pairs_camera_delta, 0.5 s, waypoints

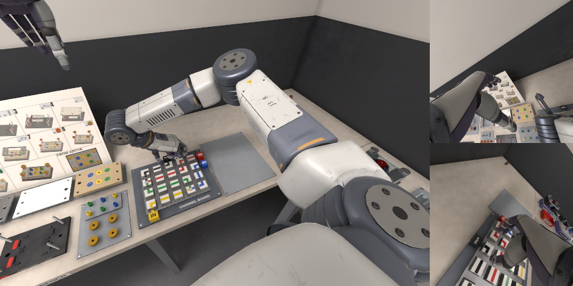R -160 52 641, 0 70 72, 88 -34 33, 62, tips 15 8 124, 23 84 126, 6 86 126, -10 41 62, -22 40 55. L -325 -186 373, 0 70 71, 61 57 -56, 96, tips 15 12 123, 21 -106 124, 4 -106 125, -13 -107 122, -28 -104 102. Base. Camera 1430, 0 -70 -71

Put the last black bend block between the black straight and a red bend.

R: position x=+97 y=-35 z=-28 rotation rx=+0.1 ry=-21.5 rz=-22.4 grip=+1 thumb thumb_x=+0 thumb_y=+0 thumb_z=+0 index index_x=+0 index_y=+3 index_z=+0 middle middle_x=+0 middle_y=+0 middle_z=-1 ring ring_x=+0 ring_y=+0 ring_z=+3 little little_x=+1 little_y=-2 little_z=+3 | L: position x=+1 y=-1 z=+0 rotation rx=+0.0 ry=+0.0 rz=+0.1 | base forward=+0 left=+0 turn_left=+0.0
